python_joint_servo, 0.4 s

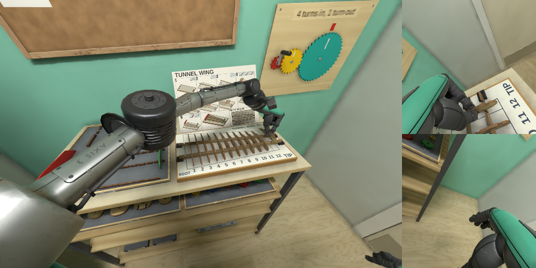R joints 85 111 -125 123 -163 17 -118, 301 -432 711, 0 0 -100, 100 0 0, 96, tips 15 -12 123, 21 106 124, 4 106 125, -13 107 122, -28 104 102. L joints 100 -2 -101 38 126 -50 -29, 641 -123 929, -8 -13 -99, -50 86 -7, 0, tips 15 -38 125, 17 -52 126, 7 -44 65, -10 -42 57, -22 -41 52. Torso joints 219. Base. Head 15 30. Camera 155 24 1279, 74 23 -63, 26 -96 -4
right.servo_j([1.476, 1.940, -2.189, 2.139, -2.847, 0.295, -2.066])
right.gripper.move(0.096)
right.move_thumb(0.015, -0.012, 0.123)
right.move_index(0.021, 0.106, 0.124)
right.move_middle(0.004, 0.106, 0.125)
right.move_ring(-0.013, 0.107, 0.122)
right.move_little(-0.028, 0.104, 0.102)
left.servo_j([1.753, -0.033, -1.757, 0.657, 2.192, -0.874, -0.509])
left.gripper.move(0.000)
left.move_thumb(0.015, -0.038, 0.125)
left.move_index(0.017, -0.052, 0.126)
left.move_middle(0.007, -0.044, 0.065)
left.move_ring(-0.010, -0.042, 0.057)
left.move_little(-0.022, -0.041, 0.052)
torso.move(0.219)
base.move(0.000, 0.000, 0.000)
head.move(0.270, 0.531)

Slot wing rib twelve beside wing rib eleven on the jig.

right.servo_j([1.476, 1.940, -2.189, 2.140, -2.847, 0.296, -2.066])
left.servo_j([1.743, -0.140, -1.771, 0.484, 2.182, -0.966, -0.516])
left.move_thumb(0.017, -0.050, 0.121)
left.move_index(0.017, -0.046, 0.123)
left.move_little(-0.021, -0.040, 0.053)
